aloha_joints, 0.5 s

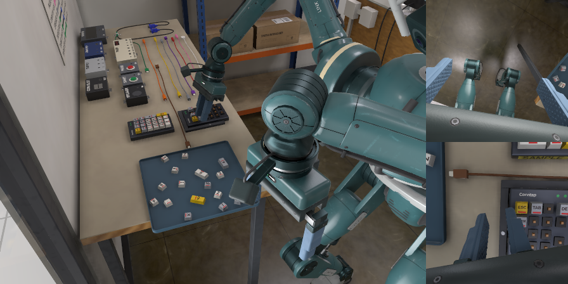R joints 11 139 -49 122 136 -26 163, 310 -502 857, 35 0 -94, -1 -100 -1, 23. L joints 125 13 -102 71 -57 98 -123, 479 41 1047, 0 0 -100, 0 -100 0, 110. Torso joints 254. Base. Camera 714 264 1465, -38 -67 -64, -85 53 -4
[2.179, 0.226, -1.773, 1.238, -0.995, 1.716, -2.147, 1.00, 0.193, 2.424, -0.850, 2.122, 2.382, -0.462, 2.838, 0.21, 0.254, 0.000, 0.000, 0.000]

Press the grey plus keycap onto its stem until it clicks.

[2.181, 0.225, -1.772, 1.234, -0.994, 1.719, -2.149, 1.00, 0.181, 2.101, -0.434, 2.149, 2.230, -0.884, 2.233, 0.21, 0.253, 0.000, 0.000, 0.000]
